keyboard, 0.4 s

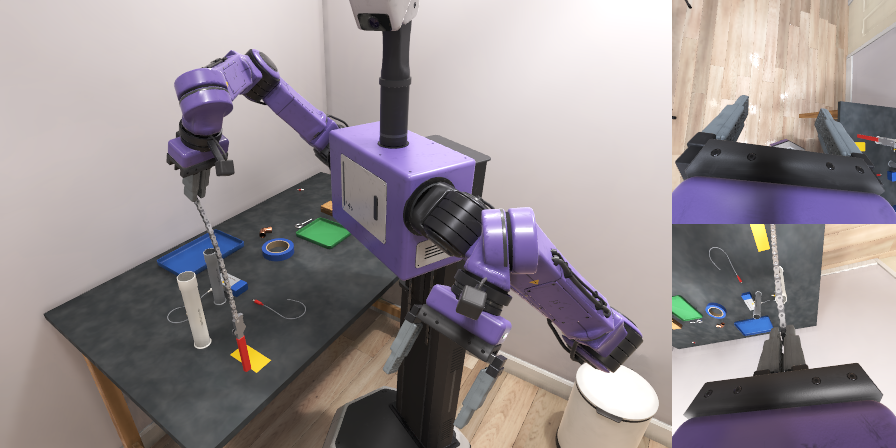R -282 345 753, -32 91 27, -63 1 -78, 9. L 99 451 371, -48 80 -36, -73 -13 67, 94. Base. Camera 1642, -2 49 87, 100 3 0

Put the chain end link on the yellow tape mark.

R> d1 s8 x9
